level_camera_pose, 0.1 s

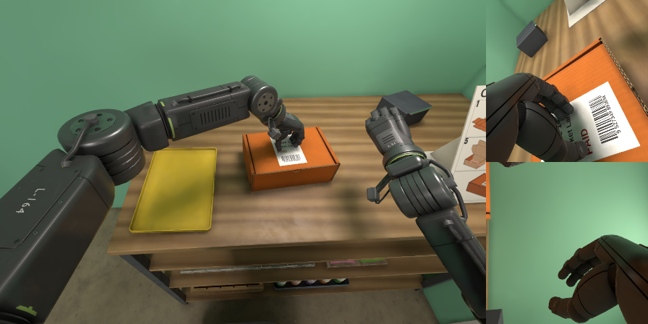R 320 337 391, 54 40 74, -56 -49 67, 22, tips 13 22 104, 18 57 105, 4 57 105, -11 57 102, -23 58 91. L 124 438 434, 1 100 0, -92 1 -39, 36, tips 12 -15 104, 17 -63 105, 3 -63 105, -10 -64 102, -23 -66 92. Base. Head -3 49. Camera 530, 0 76 65, 100 0 0
R580584348554540574444451567022t500500500i500500500m500500500r500500500l500500500 L531610359501600500408501461036t500500500i500500500m500500500r500500500l500500500 B500500500 E500500

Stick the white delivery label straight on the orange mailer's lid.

Rl499500500 L532607355501600500408501461035i500499500m499500500
